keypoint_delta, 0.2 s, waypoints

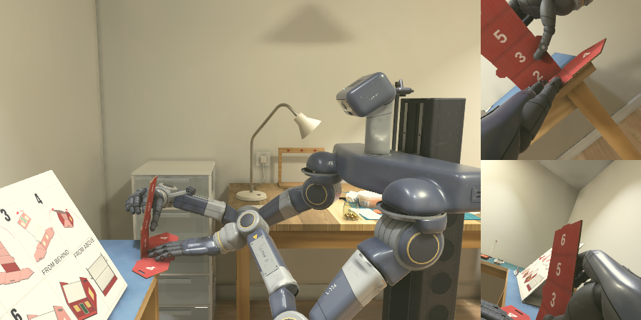R -251 318 1006, 5 50 -87, -25 -83 -49, 55, tips 15 12 125, 21 82 125, 4 82 125, -12 83 122, -28 85 109. L -149 463 977, -39 92 6, 91 40 -10, 30, tips 56 -104 74, 27 -144 96, 4 -154 101, -18 -146 97, -40 -122 85. Base. Camera 1231, 0 15 99, 100 0 0

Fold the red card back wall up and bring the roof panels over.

R512501499476502500499498500t500500500i500500499m500499499r500500500l500500500 L496508501499498500525513497t500500500i500506507m501510511r500505506l500501501 B500500500
